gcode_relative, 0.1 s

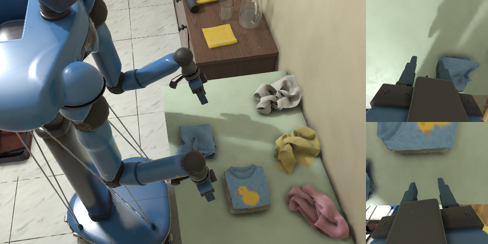R 404 -297 899, 20 0 -98, 18 -98 4, 49. L 453 128 911, 31 -16 -94, 1 -99 17, 46. Base. Camera 297 -898 2172, 4 58 -81, 99 -13 -5

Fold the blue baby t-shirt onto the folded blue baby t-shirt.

T1 G91 G1 X-5.1 Y8.2 Z-0.3 A-1.0 B-1.0 C3.0 S48.8
